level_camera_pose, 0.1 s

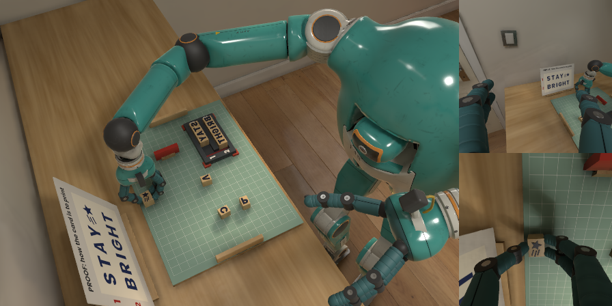R -255 869 557, 0 100 0, 86 0 50, 21, tips 0 -18 145, 12 20 146, -12 20 146. L 105 522 245, -93 35 -10, -10 0 99, 126, tips 0 75 145, 12 -74 147, -12 -74 147. Base. Camera 904, -4 78 62, 100 5 0
R436717389500600500586500550021t500500500i500500500m500500500 L526631311407535490490500599126t500500500i500500500m500500500 B500500500

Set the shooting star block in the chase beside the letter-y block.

R437713390500600500588500548006t500514495i500489497m500489496
